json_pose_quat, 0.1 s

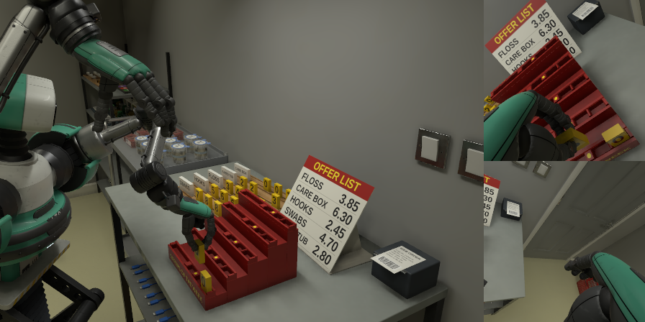R 455 -236 498, 0 0 -100, 100 0 0, 96, tips 15 -12 123, 21 106 124, 4 106 125, -13 107 122, -28 104 102. L 490 9 135, 0 0 -100, -81 -58 0, 9, tips 15 -35 125, 23 -58 126, 6 -59 125, -10 -43 55, -22 -42 51. Base. Camera 698 -833 660, -11 93 -34, 99 11 -1
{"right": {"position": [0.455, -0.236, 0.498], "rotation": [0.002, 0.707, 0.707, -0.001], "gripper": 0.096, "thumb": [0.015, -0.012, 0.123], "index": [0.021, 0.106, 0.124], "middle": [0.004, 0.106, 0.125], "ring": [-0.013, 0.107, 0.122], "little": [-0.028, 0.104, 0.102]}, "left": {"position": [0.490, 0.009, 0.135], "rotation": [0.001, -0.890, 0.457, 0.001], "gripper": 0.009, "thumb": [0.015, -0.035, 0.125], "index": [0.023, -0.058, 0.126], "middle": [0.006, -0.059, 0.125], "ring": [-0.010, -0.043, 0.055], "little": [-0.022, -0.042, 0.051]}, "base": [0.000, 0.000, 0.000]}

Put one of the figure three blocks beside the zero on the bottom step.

{"right": {"position": [0.455, -0.236, 0.499]}, "left": {"position": [0.492, -0.006, 0.115], "rotation": [0.000, -0.889, 0.457, -0.001], "gripper": 0.000, "thumb": [0.016, -0.050, 0.119], "index": [0.022, -0.050, 0.123], "middle": [0.006, -0.052, 0.123], "ring": [-0.010, -0.044, 0.055]}}
